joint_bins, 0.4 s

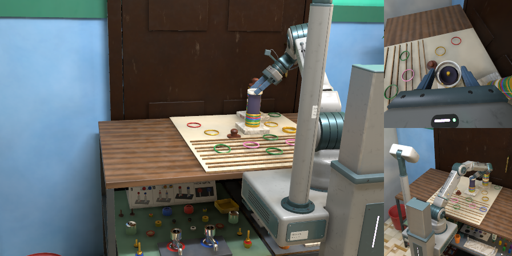R joints 6 46 -20 69 58 85 63, 692 -22 195, 12 70 -71, 99 -16 1, 65. Torso joints 445. Base. Camera -997 682 599, 92 -23 -31, -23 -97 3

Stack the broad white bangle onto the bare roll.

128 132 129 132 129 123 122 135 128 128 128 128
